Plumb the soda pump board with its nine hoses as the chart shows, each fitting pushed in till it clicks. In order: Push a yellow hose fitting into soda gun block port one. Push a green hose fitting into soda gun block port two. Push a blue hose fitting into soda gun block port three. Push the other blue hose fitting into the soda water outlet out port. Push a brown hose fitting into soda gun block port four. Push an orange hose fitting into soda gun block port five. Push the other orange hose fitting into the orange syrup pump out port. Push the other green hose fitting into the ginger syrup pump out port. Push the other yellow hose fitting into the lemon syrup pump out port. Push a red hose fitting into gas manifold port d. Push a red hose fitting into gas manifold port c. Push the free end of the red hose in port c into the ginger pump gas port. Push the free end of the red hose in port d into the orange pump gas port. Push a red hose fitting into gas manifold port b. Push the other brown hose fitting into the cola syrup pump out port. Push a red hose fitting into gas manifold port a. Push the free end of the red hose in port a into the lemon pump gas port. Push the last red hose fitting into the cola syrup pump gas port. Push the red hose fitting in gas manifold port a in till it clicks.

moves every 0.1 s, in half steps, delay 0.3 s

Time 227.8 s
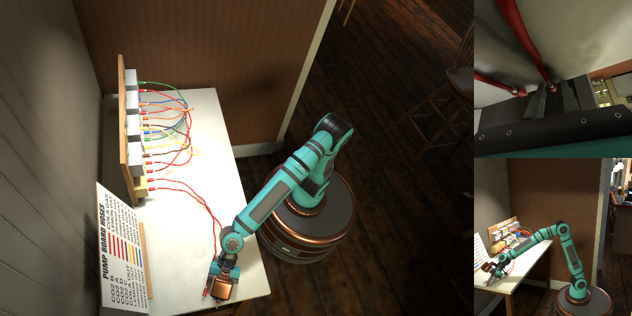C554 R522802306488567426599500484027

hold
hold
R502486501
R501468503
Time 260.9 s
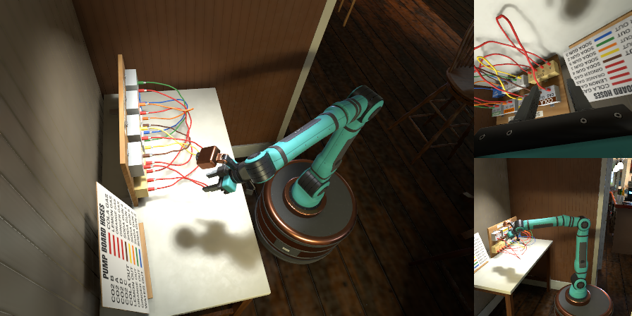C554 R502737392429569512484500401049

done
